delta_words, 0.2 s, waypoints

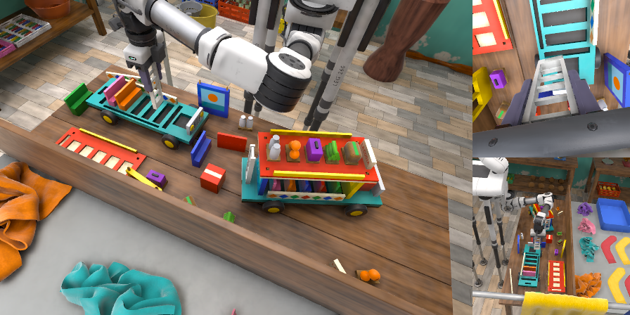R -198 487 583, 0 100 0, 30 0 95, 45. Base. Camera 721, 5 82 57, 100 -6 0

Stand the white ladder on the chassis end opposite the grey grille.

R left 49 up 3 away 28 cw 1 close 10 B500500500
